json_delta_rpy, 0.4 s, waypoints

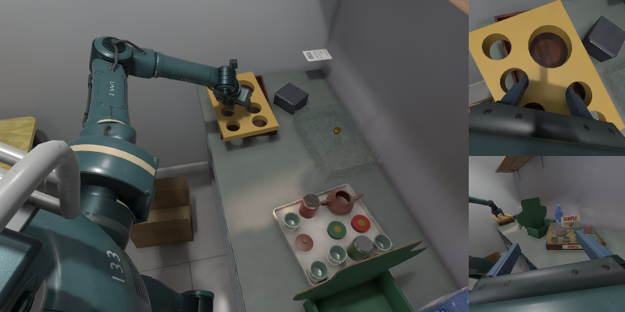R 418 -377 866, 42 90 -7, 91 -42 8, 110. L 244 737 758, 16 49 -86, 95 -31 0, 73. Base. Camera 270 -51 1479, -2 61 -79, 100 7 2

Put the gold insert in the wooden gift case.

{"right": {"position": {"x": 0.1, "y": 0.0, "z": 0.0}}, "left": {"position": {"x": -21.3, "y": 39.5, "z": -20.5}, "rotation": {"roll": -2.9, "pitch": 0.8, "yaw": -8.3}, "grip": 0.57}, "base": {"forward": 0.0, "left": 0.1, "turn_left": 0.0}}
